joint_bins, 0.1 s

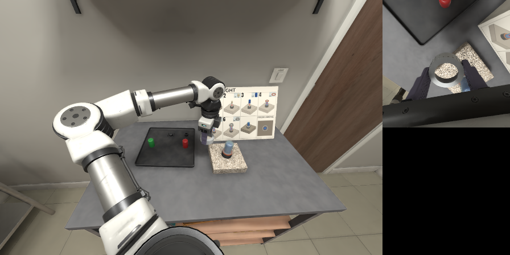R joints -36 110 81 112 69 91 -129, 645 -171 154, 0 0 -100, 79 -61 0, 58. Torso joints 607. Base. Head -12 40. Camera 253 -18 558, 75 -16 -64, -21 -98 0

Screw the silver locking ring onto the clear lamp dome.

140 131 131 124 126 126 100 132 129 128 128 128 128 128
